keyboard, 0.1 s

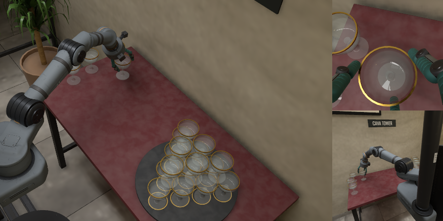R -128 1290 1476, 20 87 46, 96 -26 7, 91. Base. Camera 1416, 6 75 66, 100 -8 0

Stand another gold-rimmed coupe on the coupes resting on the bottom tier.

> d6 r16 s13 e1 x14
